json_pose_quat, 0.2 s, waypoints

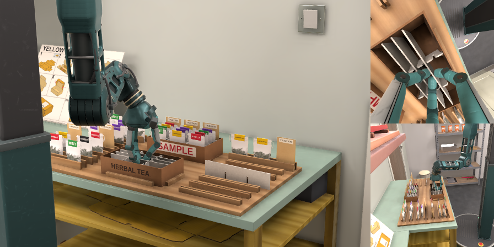R 338 161 62, -7 -3 -100, -74 67 3, 8, tips 0 -14 152, 12 7 152, -8 5 151. Base. Camera -599 -1185 614, 61 75 -27, 77 -64 -1
{"arm": {"position": [0.338, 0.161, 0.062], "rotation": [0.037, 0.405, -0.914, 0.001], "gripper": 0.008, "thumb": [0.000, -0.014, 0.152], "index": [0.012, 0.007, 0.152], "middle": [-0.008, 0.005, 0.151]}, "base": [0.000, 0.000, 0.000]}

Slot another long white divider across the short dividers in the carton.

{"arm": {"position": [0.338, 0.162, 0.062], "gripper": 0.015, "thumb": [0.000, -0.016, 0.152], "middle": [-0.016, 0.010, 0.154]}}
